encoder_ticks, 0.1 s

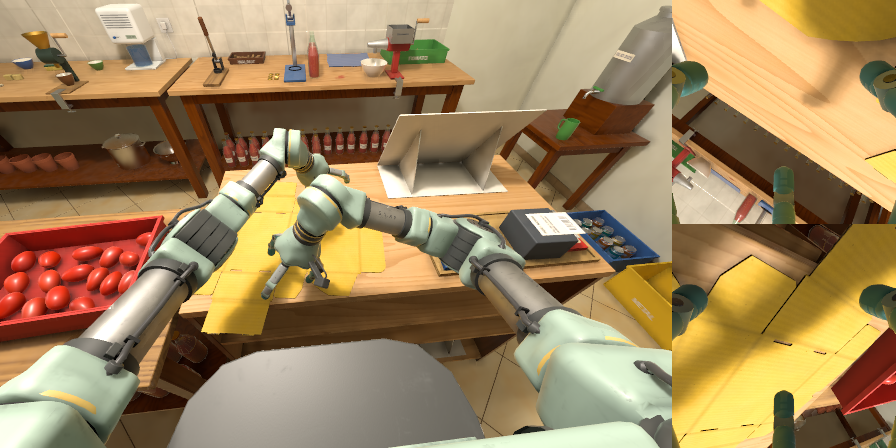R joints 62 14 -69 108 -143 102 144, 427 83 914, 1 44 -90, 2 90 44, 111, tips 0 -64 147, 55 32 147, -55 32 147. L joints 68 0 -49 46 -151 75 151, 740 -39 923, 45 -40 -80, -60 53 -60, 111, tips 0 64 147, 55 -32 147, -55 -32 147. Torso joints 381. Base. Camera 107 -8 1415, 68 -6 -73, -9 -100 0
2753,2212,1267,3276,421,3203,3691,111,0,-64,147,55,32,147,-55,32,147,2820,2043,1493,2573,327,2901,3762,111,0,64,147,55,-32,147,-55,-32,147,381,0,0,2048

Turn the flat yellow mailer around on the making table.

2749,2213,1266,3274,418,3199,3690,112,0,-64,147,55,32,146,-55,32,146,2818,2041,1494,2569,327,2897,3761,111,0,64,147,55,-32,146,-55,-32,147,381,0,0,2048
